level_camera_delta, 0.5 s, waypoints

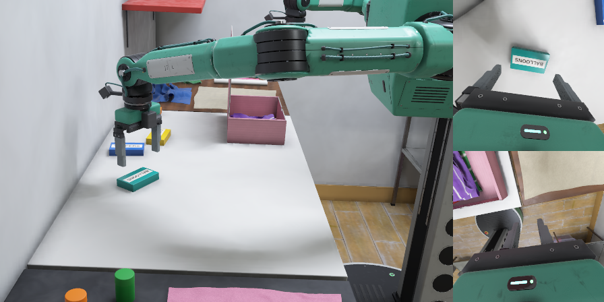R 244 379 1793, 0 100 0, 2 0 100, 36. L -192 490 1162, 1 100 -1, 56 0 83, 110. Base. Camera 570, 2 38 93, 100 -4 0

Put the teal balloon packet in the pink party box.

R500500500 L495564503501499501500 B500500500
